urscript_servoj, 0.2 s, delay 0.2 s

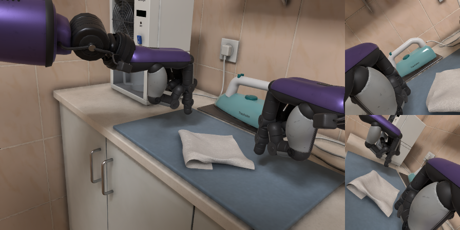R joints -24 114 12 125 12 -18 100, 759 -433 913, 36 21 -91, 88 25 41, 0, tips 37 77 141, 30 84 218, 11 76 130, -17 70 116, -39 68 105. L joints 95 5 -94 66 -109 23 -154, 957 -252 920, 24 -38 -89, -59 68 -44, 0, tips 36 -77 140, 30 -82 217, 11 -76 130, -18 -70 116, -39 -68 105. Torso joints 341. Camera 169 -256 1204, 93 5 -37, 8 -99 7
servoj([-0.4171, 1.9877, 0.2109, 2.1814, 0.2072, -0.3202, 1.7508]) # right
rq_move(255) # right
set_thumb([0.037, 0.077, 0.141]) # right
set_index([0.030, 0.084, 0.218]) # right
set_middle([0.011, 0.076, 0.130]) # right
set_ring([-0.017, 0.070, 0.116]) # right
set_little([-0.039, 0.068, 0.105]) # right
servoj([1.6622, 0.0943, -1.6481, 1.1596, -1.9047, 0.4008, -2.6938]) # left
rq_move(255) # left
set_thumb([0.036, -0.077, 0.140]) # left
set_index([0.030, -0.082, 0.217]) # left
set_middle([0.011, -0.076, 0.130]) # left
set_ring([-0.018, -0.070, 0.116]) # left
set_little([-0.039, -0.068, 0.105]) # left
set_torso([0.341])

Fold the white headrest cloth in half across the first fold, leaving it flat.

servoj([-0.5694, 1.9610, 0.3322, 2.1930, 0.1440, -0.3826, 1.7681]) # right
set_thumb([0.037, 0.077, 0.140]) # right
set_little([-0.039, 0.067, 0.104]) # right
servoj([1.5841, 0.0840, -1.6196, 1.2074, -2.1055, 0.3748, -2.5791]) # left
set_index([0.030, -0.084, 0.218]) # left
